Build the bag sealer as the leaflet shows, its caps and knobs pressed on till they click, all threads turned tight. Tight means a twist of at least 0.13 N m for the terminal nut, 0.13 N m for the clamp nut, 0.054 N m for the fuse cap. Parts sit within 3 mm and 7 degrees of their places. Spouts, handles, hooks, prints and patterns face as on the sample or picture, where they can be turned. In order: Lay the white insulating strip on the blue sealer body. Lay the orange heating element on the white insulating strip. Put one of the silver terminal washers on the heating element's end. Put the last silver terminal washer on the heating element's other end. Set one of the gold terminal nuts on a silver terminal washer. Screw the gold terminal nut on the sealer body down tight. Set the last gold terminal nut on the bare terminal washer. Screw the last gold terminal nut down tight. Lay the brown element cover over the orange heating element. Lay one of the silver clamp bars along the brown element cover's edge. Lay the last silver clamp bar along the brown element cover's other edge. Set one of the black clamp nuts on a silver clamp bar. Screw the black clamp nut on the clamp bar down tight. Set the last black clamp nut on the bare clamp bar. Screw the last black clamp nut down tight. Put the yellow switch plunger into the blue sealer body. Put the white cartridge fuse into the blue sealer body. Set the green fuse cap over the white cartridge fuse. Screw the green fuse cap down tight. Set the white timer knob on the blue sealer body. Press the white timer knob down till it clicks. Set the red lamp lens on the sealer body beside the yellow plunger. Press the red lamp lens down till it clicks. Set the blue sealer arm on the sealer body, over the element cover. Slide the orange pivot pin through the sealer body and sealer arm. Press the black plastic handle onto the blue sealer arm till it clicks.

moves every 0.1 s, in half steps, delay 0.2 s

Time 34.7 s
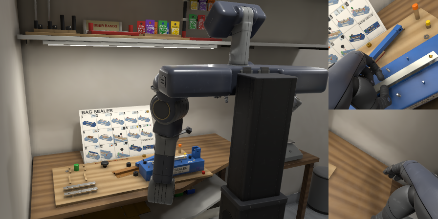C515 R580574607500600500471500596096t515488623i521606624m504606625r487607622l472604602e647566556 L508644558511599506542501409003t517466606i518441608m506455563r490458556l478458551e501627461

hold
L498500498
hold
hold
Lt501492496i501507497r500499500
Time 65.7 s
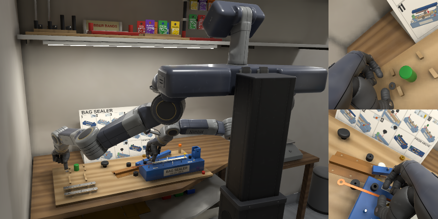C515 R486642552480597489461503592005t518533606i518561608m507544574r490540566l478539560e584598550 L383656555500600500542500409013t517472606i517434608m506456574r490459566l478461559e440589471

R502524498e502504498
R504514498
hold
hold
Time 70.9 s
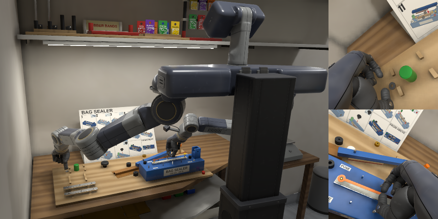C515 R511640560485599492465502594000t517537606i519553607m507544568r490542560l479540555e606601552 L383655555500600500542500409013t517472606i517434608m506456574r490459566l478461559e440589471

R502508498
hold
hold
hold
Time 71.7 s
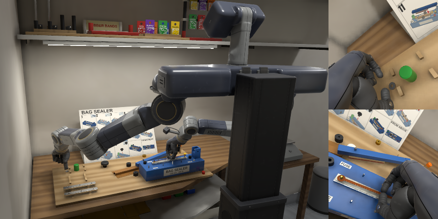C515 R511643561485599492465502594000t517537606i519553609m507544568r490542560l479540555e606602551 L383655555500600500542500409013t517472606i517434608m506456574r490459566l478461559e440589471

R504502500496500512500e520506493
R504500498496502510500
R504500498498502506500
R502500496500502502500t500502500i500498499
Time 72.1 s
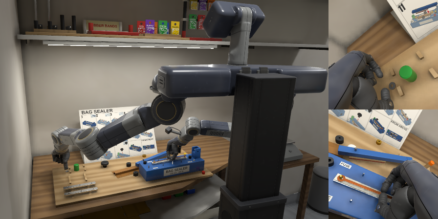C515 R512644561479597489465503594000t517537606i519553609m507544568r490542560l479540555e610604549 L383655555500600500542500409013t517472606i517434608m506456574r490459566l478461559e440589471

hold
Rt501503500i501497498r500500499
Rt501503499m500500499r500500498l500500499
Rt501504499i501496498m500500498l500501498
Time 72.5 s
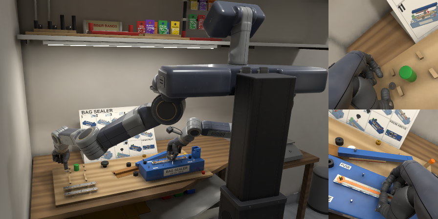C515 R512644560477597489466503594000t517540605i519552608m507544568r490542560l479540555e611605548 L383656555500600500542500409013t517472606i517434608m506456574r490459566l478461559e440589471

R504494500500498500500t500503499r500500498
R504478504502490498500t500501500i500499499m499500501r500500501l501500501
R508468512502480498500t500498500i499503499m499500506l501498503
R515476523502472496500t500497501i499506500m500499508r500498507l500499503
R521488533504466494500m500498504l501498503
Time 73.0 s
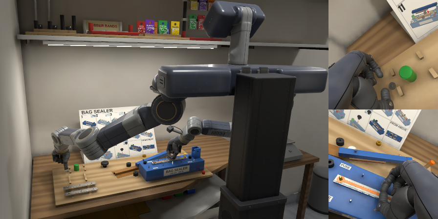C515 R512642561478597489463503593000t518540606i520551608m507544566r490542559l479541553e611603549 L383655555500600500542500409013t517472606i517434608m506456574r490459566l478461559e440589471

R523496539504464494500m500500502l500499503e533464521
R521500539504464496500t500499500m500501501r500500502e531464519
R521506537504466496500l500500502e527468517
R521508537504466496500m500500501
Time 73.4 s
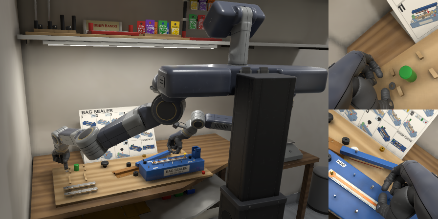C515 R516639568485598486442502581000t518538607i519557608m506543573r490540565l479539557e618597554 L383655555500600500542500409013t517472606i517434608m506456574r490459566l478461559e440589471

R521510537506464496500
R521510535506464498500
R523512535506464498500
R523514535506464498500
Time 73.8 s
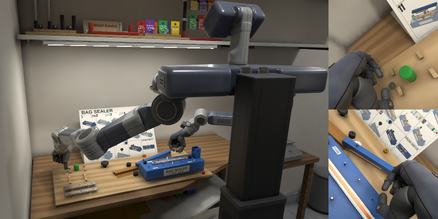C515 R520641576492599487422502563000t518537606i519557608m506543574r490540566l479539559e623590557 L383656555500600500542500409013t517472606i517434608m506456574r490459566l478461559e440589471

R521516533506464498500
R521516533508464498500
R519518533508464498500
R519520531506464500500
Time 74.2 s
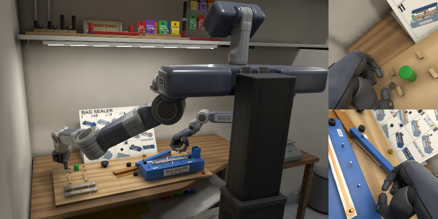C515 R524644584497599489408501539000t518537606i519557608m506543574r490540566l479539559e625586559 L383655555500600500542500409013t517472606i517434608m506456574r490459566l478461559e440589471

R519522529506464500500
R519524529508464500500
R519526527508464500500e474504505
R517528523508466500500
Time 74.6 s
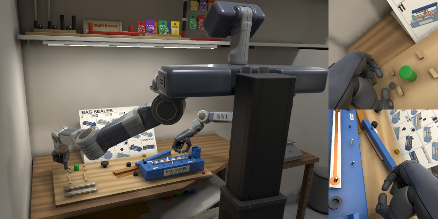C515 R528649592499600494401500513000t518537606i519557608m506543574r490540566l479539559e623588559 L383655555500600500542500409013t517472606i517434608m506456574r490459566l478461559e440589471

R511526514506472500500
R506522506504478500500
R504510502
R504502498
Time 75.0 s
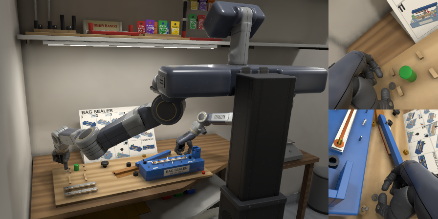C515 R531655597500600499401500488000t518537606i519557608m506543574r490540566l479539559e617589559 L383656555500600500542500409013t517472606i517434608m506456574r490459566l478461559e440589471

hold
hold
R502506498t500494500i499506500
R502512498t500491501i499508500
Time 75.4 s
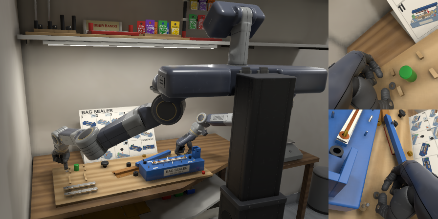C515 R531657598500600500401500483000t518537606i519557608m506543574r490540566l479539559e616590559 L383655555500600500542500409013t517472606i517434608m506456574r490459566l478461559e440589471

R502516500502498502500
R502516500t500496500
R502516498
R504516498
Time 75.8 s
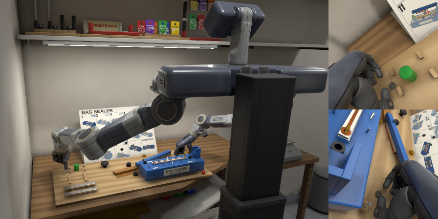C515 R531659598500600500402500483009t517530607i518564608m506543574r490540566l479539559e615591558 L383656555500600500542500409013t517472606i517434608m506456574r490459566l478461559e440589471

R502510498
hold
hold
Rt500505500i500496500
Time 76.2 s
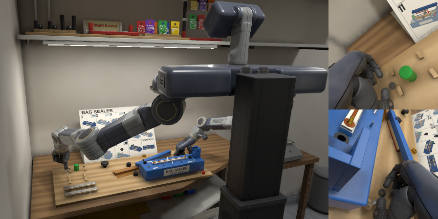C515 R531662598499600500402499483011t518528606i518565607m506543574r490540566l479539559e614592558 L383655555500600500542500409013t517472606i517434608m506456574r490459566l478461559e440589471

hold
Ri500496500
R504502498i500496500
Rt500502500i500496501
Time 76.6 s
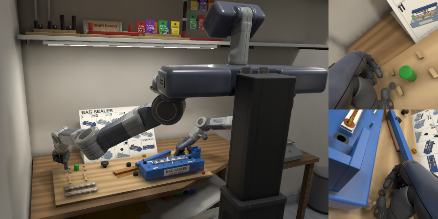C515 R531662598499600500402499483006t517532606i518562607m506543574r490540566l479539559e614592558 L383656555500600500542500409013t517472606i517434608m506456574r490459566l478461559e440589471

Rt500502500i500496500
Rt500503500i501495500
Rt500498500i501495500
Rt500500499i500498499
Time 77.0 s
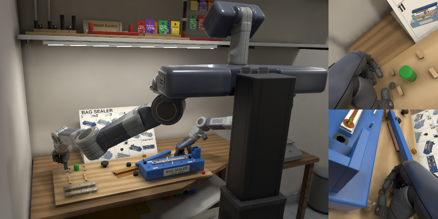C515 R531662598499600500402499483003t517534606i518560608m506543574r490540566l479539559e614592558 L383656555500600500542500409013t517472606i517434608m506456574r490459566l478461559e440589471

Rt500503498i500497498m500500497r500500497l500501498
Rt501504498l501500497
Rt501504499i501497499m500500497r500500497l501500497
Ri501496499m500500497r500500497l501500498
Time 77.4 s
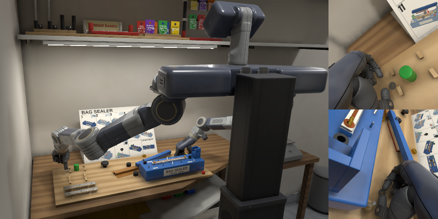C515 R531662598499600500402499482003t517533606i518559607m506543572r490540565l479539558e614593558 L383655555500600500542500409013t517472606i517434608m506456574r490459566l478461559e440589471

Rm500500497r500500497l500501498
Rm500500497
hold
Rm500501498r500501498l500501499
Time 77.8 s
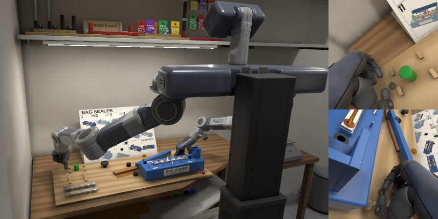C515 R531662598499600500402499483003t518534606i519559608m506543568r490540561l479540555e614592558 L383655555500600500542500409013t517472606i517434608m506456574r490459566l478461559e440589471

R504502498
R504500498
R504486498500504498500m500500499r499501499l500500499
R504462498500512498500e520482507
R502438498500522500500t500505498i500495498e534472509
R504420498500530502500m500500498r500501498l500501499e542466510
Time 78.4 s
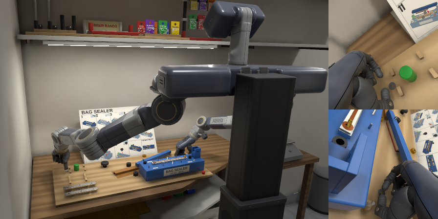C515 R531660598500600500401500485003t518534606i519559608m506544566r490541559l478541553e615592558 L383656555500600500542500409013t517472606i517434608m506456574r490459566l478461559e440589471

R502412494500534502500e542460512
R503412484500536500500
R501424466498538500500
R502442442498538500500t501506497m500501499r500501499l500500499
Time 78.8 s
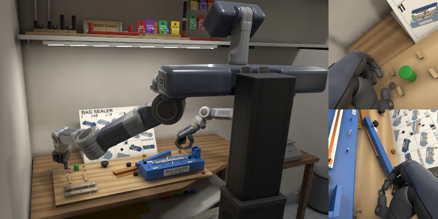C515 R532642597500600501400499508003t517534607i518558608m506544564r490542557l478542552e624585560 L383656555500600500542500409013t517472606i517434608m506456574r490459566l478461559e440589471

R503470424498538500500
R501498416498538500500
R501518420498534500500
R500526436500530500500
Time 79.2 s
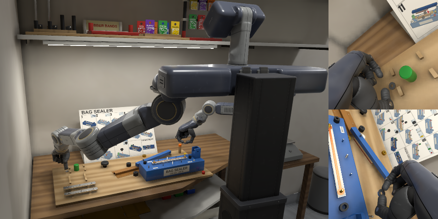C515 R532632584500600500407500536003t517534607i518558608m506545563r490543556l478542551e633578560 L383655555500600500542500409013t517472606i517434608m506456574r490459566l478461559e440589471

R500528454500524500500e493536486
R501524470500518500500e492526490
R503516482500510500500e494516494
R502506492
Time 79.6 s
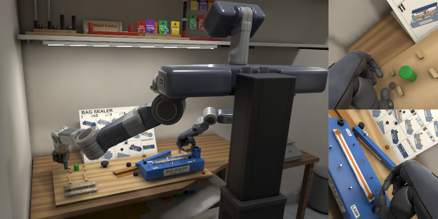C515 R531638571500600500416500555003t517534607i518558608m506545563r490543556l478542551e633586556 L383655555500600500542500409013t517472606i517434608m506456574r490459566l478461559e440589471

hold
hold
R502506500
R502510500
R502506498
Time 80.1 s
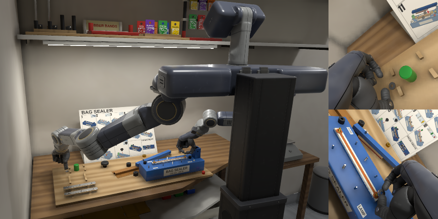C515 R531640570500600500418500557003t517534607i518558608m506545563r490543556l478542551e632588555 L383655555500600500542500409013t517472606i517434608m506456574r490459566l478461559e440589471

hold
hold
R502506498
R502512498
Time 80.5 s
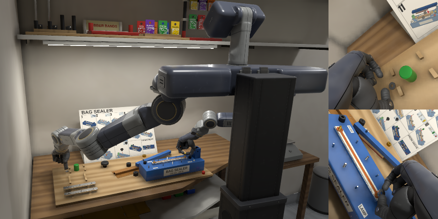C515 R531641570500600500418500557003t517534607i518558608m506545563r490543556l478542551e632588555 L383655555500600500542500409013t517472606i517434608m506456574r490459566l478461559e440589471

R502508500
hold
hold
hold
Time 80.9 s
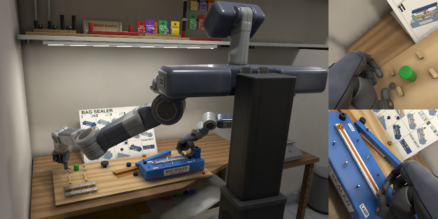C515 R531643570500600500418500557003t517534607i518558608m506545563r490543556l478542551e632589554 L383655555500600500542500409013t517472606i517434608m506456574r490459566l478461559e440589471

R502504498
R502508498
hold
hold
hold
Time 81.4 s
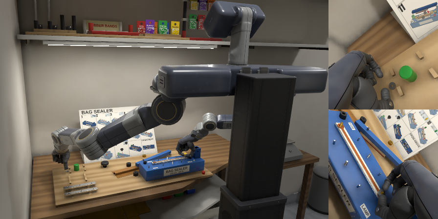C515 R531644570500600500418500557003t517534607i518558608m506545563r490543556l478542551e632590554 L383655555500600500542500409013t517472606i517434608m506456574r490459566l478461559e440589471

Rt501503499i501497499
Rt499500500i500499500
Rt500498500i500502500
Rt500497500i500503500
Rt500495500i499506500m500500501r500500501l500500501
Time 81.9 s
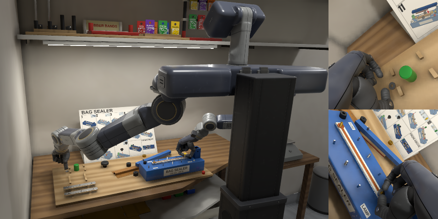C515 R531644570500600500418500557003t517533607i518558609m506545563r490543556l478542551e632590554 L383655555500600500542500409013t517472606i517434608m506456574r490459566l478461559e440589471

Rt500497500m500499505r500499502l501498503
Rt500499500i499503499m500500506r500498506l500499503
Rm500500506r500499504l501498505
Rm500500506l500500503
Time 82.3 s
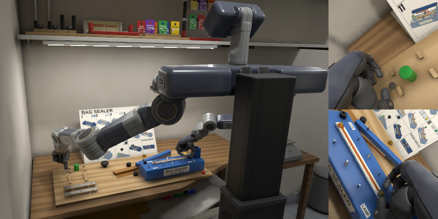C515 R531644570500600500418500557010t517529607i517564608m506544566r490542558l478540553e632590554 L383655555500600500542500409013t517472606i517434608m506456574r490459566l478461559e440589471

Rm500499505r500500502l500500503
Rm500500502l500500502
Rm500500502r500500502
Rm500500501r500500502l501500501
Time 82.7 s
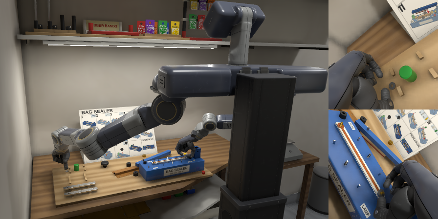C515 R531644570500600500418500557010t517530607i518565608m506544573r490541562l478540557e632590554 L383655555500600500542500409013t517472606i517434608m506456574r490459566l478461559e440589471

Rr500500502l501500501
hold
R504486500r500499501 L504506498
R506460502r500499501l500499501 L506522498
R519440515500498500500e517460515 L508530498
R539430531500494500500e536446511 L506528498
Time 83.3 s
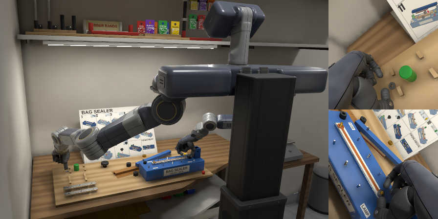C515 R531643570500600500418500557010t517530607i518565608m507544574r490541565l479540559e632590554 L383656555500600500542500409013t517472606i517434608m506456574r490459566l478461559e440589471

R556432546500494500500e548444502 L504518500
R568442557500494500500e556450490
R574454563500494500500e557458482 Lt500499500
R576464567500494500500e551468478
